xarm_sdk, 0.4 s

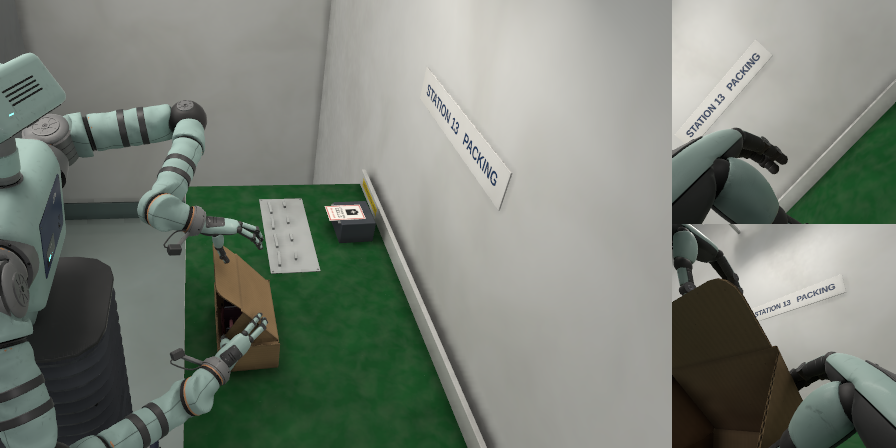R 468 -95 127, 22 92 -31, 81 0 58, 81, tips 13 -11 103, 18 88 105, 3 90 105. L 471 -7 278, 46 0 -89, -89 -2 -46, 69, tips 13 2 105, 18 -80 105, 3 -80 105. Base. Camera 399 -1019 1123, 21 78 -59, 98 -19 11
right.set_servo_cartesian([467.7, -95.0, 127.4, 118.3, -48.8, 144.5])
right.set_gripper_position(850)
right.move_thumb(12.6, -10.7, 103.1)
right.move_index(17.7, 88.3, 104.5)
right.move_middle(3.4, 89.7, 105.1)
left.set_servo_cartesian([470.9, -7.1, 277.9, -152.3, -0.2, -89.1])
left.set_gripper_position(732)
left.move_thumb(12.8, 2.0, 104.8)
left.move_index(17.7, -80.1, 105.3)
left.move_middle(2.9, -80.0, 105.3)
base.move(0.0, 0.0, 0.0)

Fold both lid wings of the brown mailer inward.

right.set_servo_cartesian([467.7, -93.6, 127.8, 118.5, -48.7, 144.4])
right.move_thumb(12.8, -10.5, 102.9)
right.move_index(17.6, 88.4, 104.8)
right.move_middle(3.5, 89.6, 105.1)
left.set_servo_cartesian([467.2, -5.5, 275.2, -152.3, -0.2, -89.1])
left.move_index(17.7, -80.3, 105.3)
left.move_middle(3.1, -79.3, 105.6)
